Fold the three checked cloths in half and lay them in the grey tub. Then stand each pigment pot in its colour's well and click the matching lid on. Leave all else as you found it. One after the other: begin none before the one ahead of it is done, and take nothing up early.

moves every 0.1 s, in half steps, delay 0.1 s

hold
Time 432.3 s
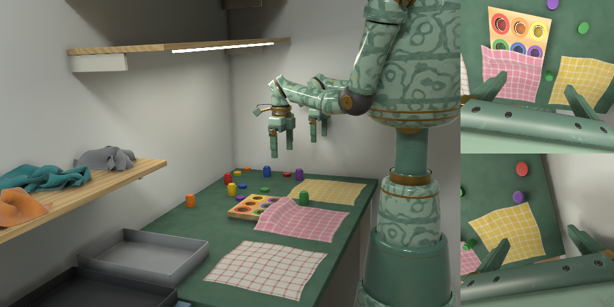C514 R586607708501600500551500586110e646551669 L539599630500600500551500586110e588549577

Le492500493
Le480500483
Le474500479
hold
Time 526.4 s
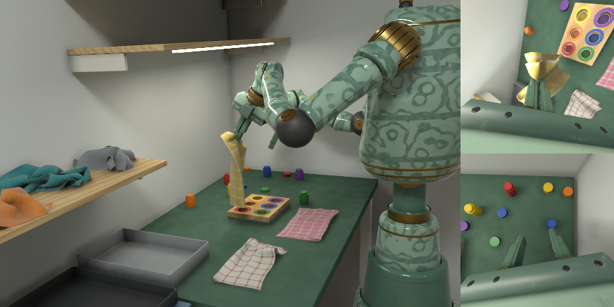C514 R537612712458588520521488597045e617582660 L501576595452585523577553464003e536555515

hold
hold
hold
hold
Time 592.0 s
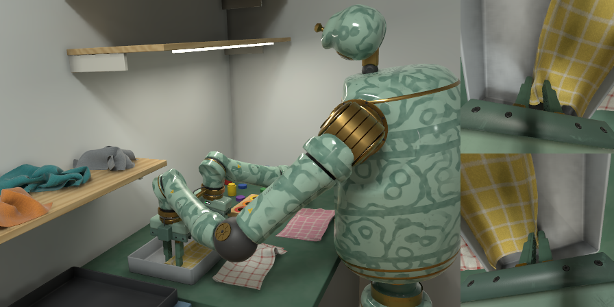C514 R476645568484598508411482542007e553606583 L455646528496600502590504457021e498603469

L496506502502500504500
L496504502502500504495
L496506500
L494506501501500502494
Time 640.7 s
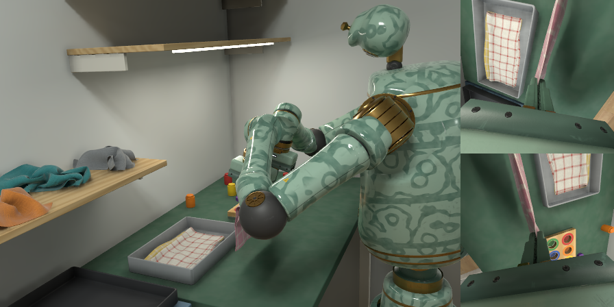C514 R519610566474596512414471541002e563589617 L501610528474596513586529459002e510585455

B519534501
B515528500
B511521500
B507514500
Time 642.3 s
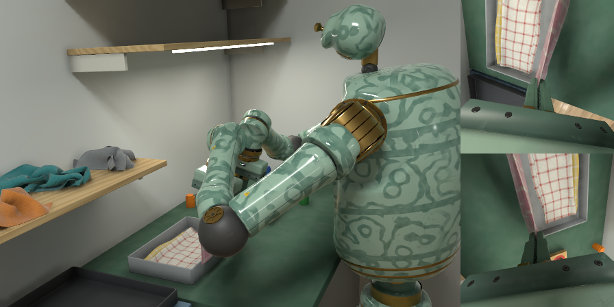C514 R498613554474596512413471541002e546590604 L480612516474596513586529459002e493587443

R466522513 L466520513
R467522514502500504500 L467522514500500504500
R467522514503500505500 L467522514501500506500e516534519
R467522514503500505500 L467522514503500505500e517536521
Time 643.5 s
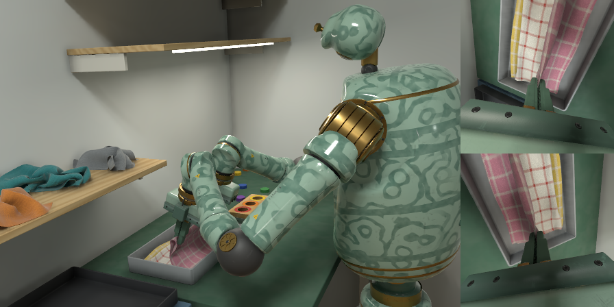C514 R478629563468594515415465540002e552604590 L460628526468594515584535460002e500603454

R473528513501500506500 L473528513504500507500
R471528513502500508500 L471526514503500505500
R471526513504500507500 L470526515503500505500
R470524515503500505500 L469524513504500507500
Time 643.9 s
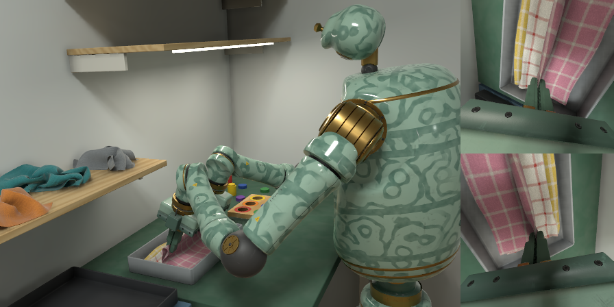C514 R471637567464592517417461539002e554606586 L453636529465592517583539460002e502605457

R473522513503500505500e496496493 L473522513
R479514508 L480516510
R486508507 L487508506
L495502503
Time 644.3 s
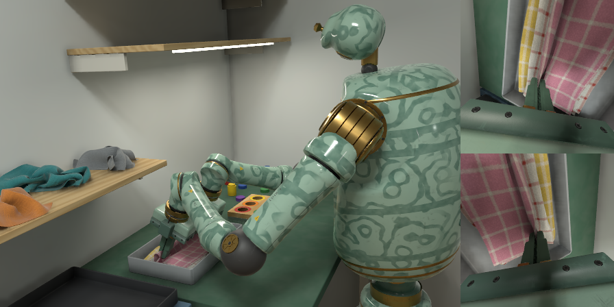C514 R465641569462591519418458539002e553605583 L447640531463591518582541461002e502605459

hold
L502498499499500503500
L502500499
hold
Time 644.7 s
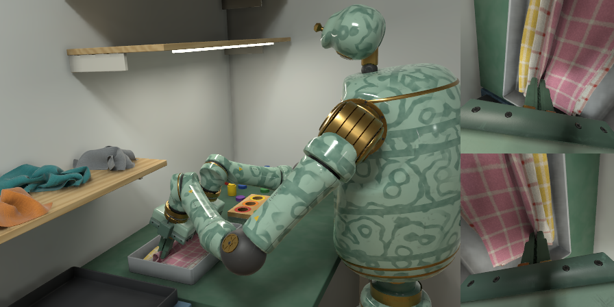C514 R465641569462591519418458539002e553605583 L447641531462591518582542461002e502605460

R500498500500500500510 L500498500500500500510
R496500502500500500507 L496498502500500500507
R495500503498500501509 L495500503500500500507
R493500504 L493502504
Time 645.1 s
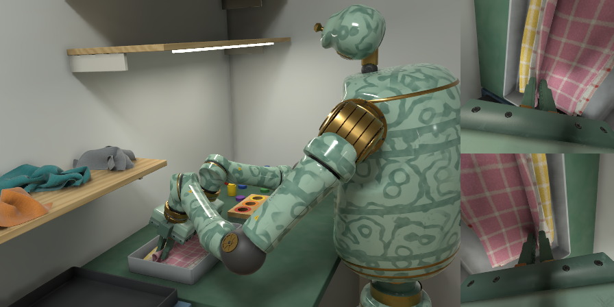C514 R464642570462591518418458539008e552605583 L446641532462591518582542461009e502605460

R493498504500500500510 L493500504500500500504
R493498504 L493498504
R493498504 L493498504
R493498504 L493498504
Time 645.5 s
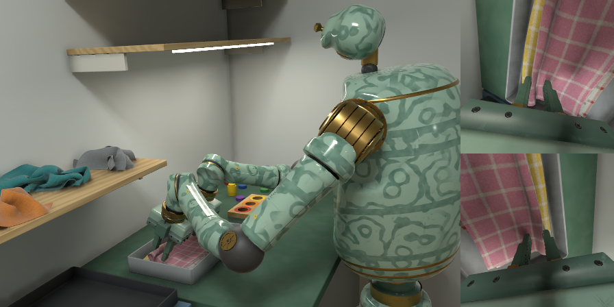C514 R463642570462591518418458539024e551604582 L445641532462591518582542461024e501605461

R493498504 L491498504
R493496504 L493498504
R493496504 L495498503
hold
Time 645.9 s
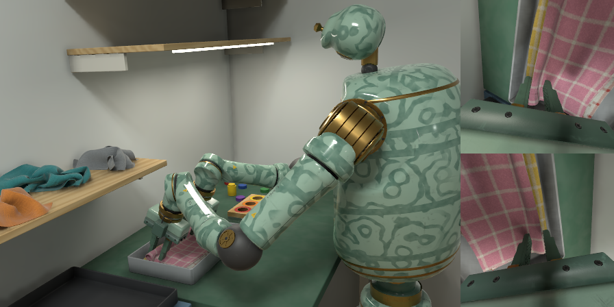C514 R461641571462591518418458539024e550602582 L443641533462591518582542461024e500604463

hold
hold
R498492501501500502500 L498492501501500502500
R496484502 L495482503
R495472503502500504500 L495470503502500504500
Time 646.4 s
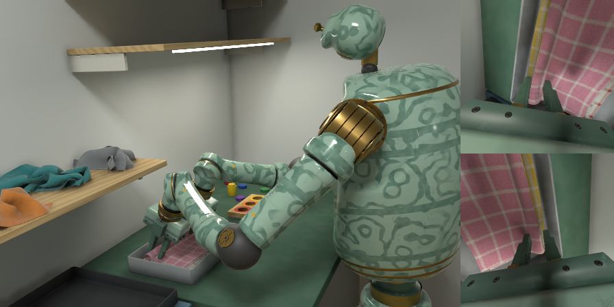C514 R460640572461590518418457539024e550602582 L442640534461590518582543461024e500604463

R496462502504500507503 L497462504504500507500
R509458496e500498518 L507458496
R521462489 L521460489500500500504
R533466486499500498500 L535466485
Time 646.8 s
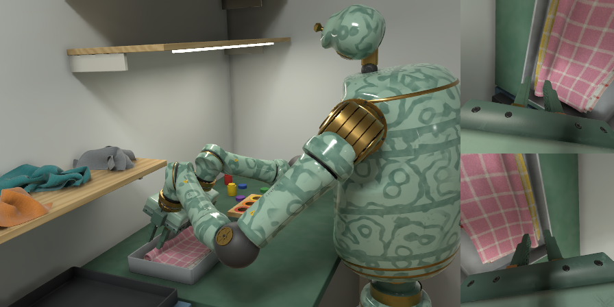C514 R461632571458589520420454538027e549601584 L443632533458589520580546462024e499603462

R544472480497500495503 L542472481498500496500
R549476478496500493500 L546476477496500493500
R551480477496500493500e503500523 L551480477496500493500
R553482476498500492500 L553482476496500491500
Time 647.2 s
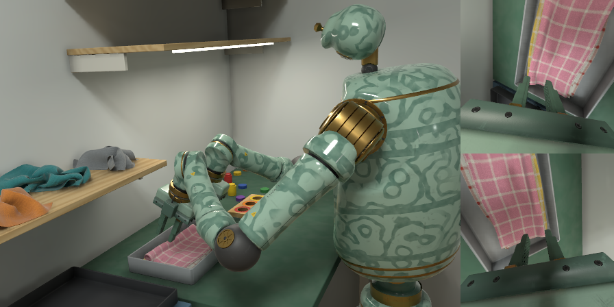C514 R470626567461590518419457539030e551603588 L452626529461590518581543461028e499602458

R553484476497500490500 L554484475496500491503e504498480
R553486476495500489500 L553486476496500491500
R549488478496500491500 L548490476496500491500
R538492483498500492500 L538492481496500491500
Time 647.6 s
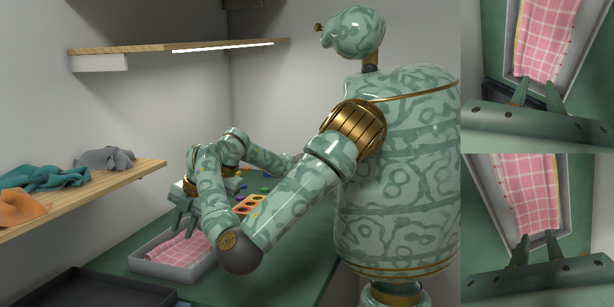C514 R481623562466593516416463540030e552602593 L463622524466593516583538460031e500601453

R524496490499500494500 L523496488
R512498496 L511498495
R504498498
hold
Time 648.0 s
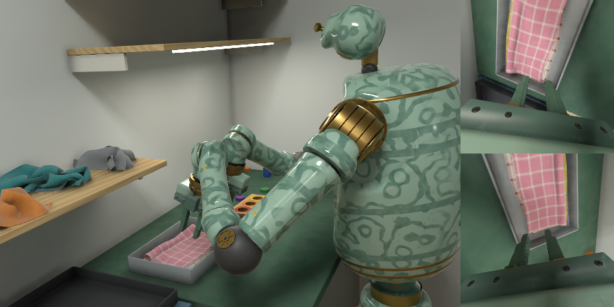C514 R485622560469594515415465540030e551601595 L467621522468594515584535459031e499599450

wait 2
R499500503
R496500506502498504500
R492498511505496506500
R488496517509492509500e505500513
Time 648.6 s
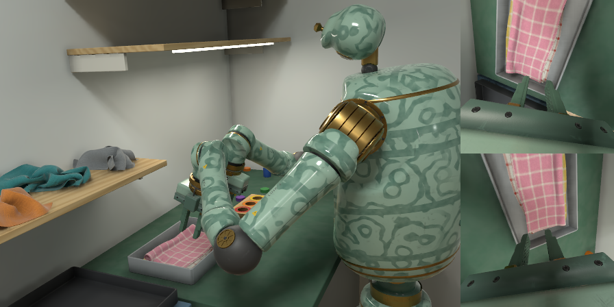C514 R485622560468594515415465539030e552602595 L467621522469594515585535459031e499599450

R483496524510490511500e506502517
R480494530513488513500e510506515
R477492534517484516500e514510515
R471488537520482521500e516510519
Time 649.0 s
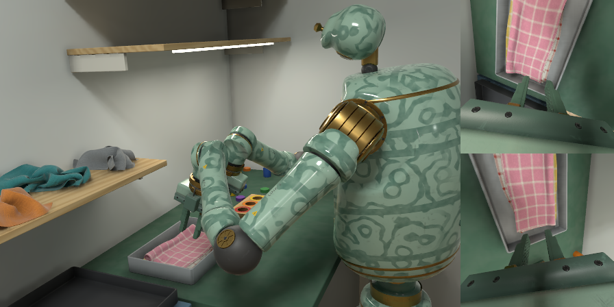C514 R481621565460589520416455530030e553602598 L467621522469594515585534459031e499599450

R469484540523480524500
R470480542526478525500
R468474543529476526500
R468466543532474529500
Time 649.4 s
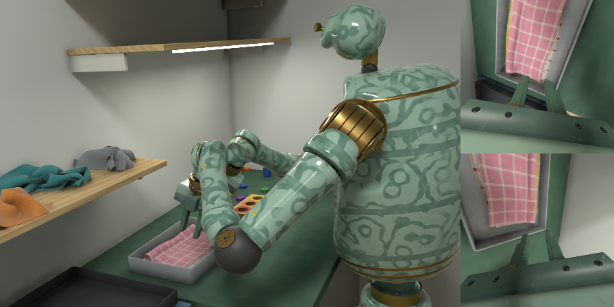C514 R474618574442577527422438508030e557605602 L467621522469594515585535459031e499599450

R470460538536472531500
R474454533540470531500
R479448526544468534500
R484444517547466535500e539512534
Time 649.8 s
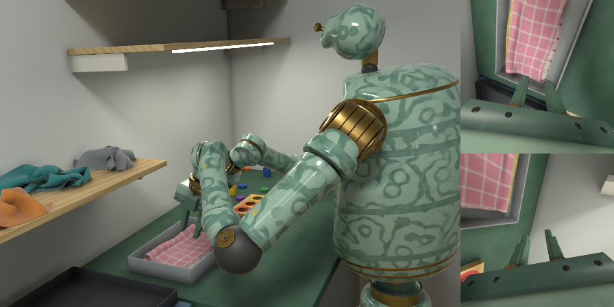C514 R468611582424557530436426479030e563607608 L467621522469594515585535459031e499599450

R491438509547466537500e542512530
R497428508548466538500e544510534
R506420508549468540500e546510533
R516416505551472544500e547508532
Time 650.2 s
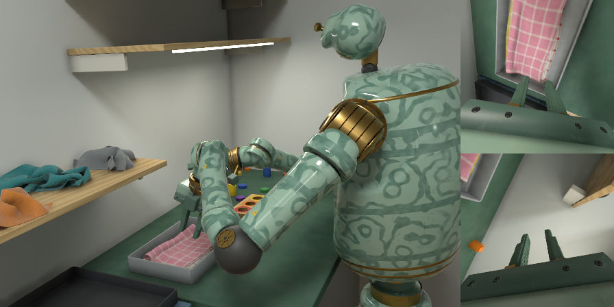C514 R465595586404520521471430435030e572609616 L467621522469594515585534459031e499599450

R526414498554472545500e549504531
R539418485558470545500e551504530
R553426476560470544500e553502529
R561436474562472543500e552500528
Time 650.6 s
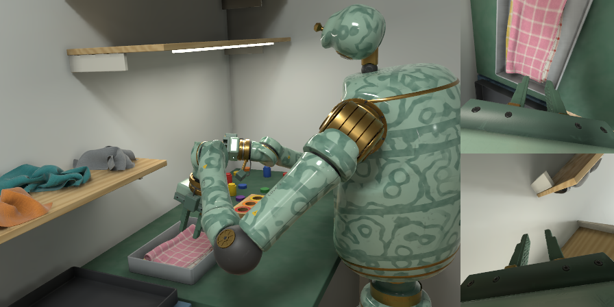C514 R469579586401488504502455411030e582610623 L467621522469594515585535459031e499599450

R564442477563476545500e553498525
R569452481565478544500e551500521
R571470485567480540500
R571490485570482536500
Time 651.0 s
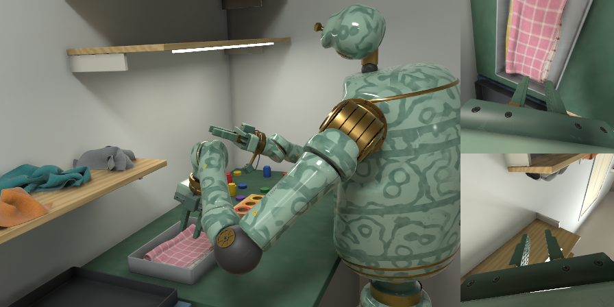C514 R483566580411463472527506404030e593609629 L467621522469594515585535459031e499599450

R573510481574482532500
R573530481577480528500e548494512
R570548487576480522500e545496509
R565566496578482517500e542490512
